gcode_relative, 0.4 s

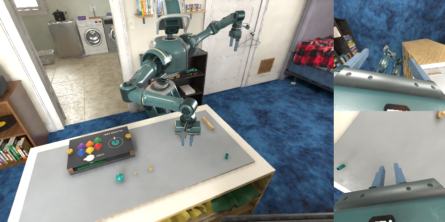R 420 -517 953, 0 0 -100, -89 -46 0, 26. L 370 346 1169, 0 0 -100, 50 -86 0, 110. Base. Camera 662 -1069 1573, -43 69 -58, 85 52 -2

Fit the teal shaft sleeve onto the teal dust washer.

T1 G91 G1 X103.5 Y46.3 Z-14.0
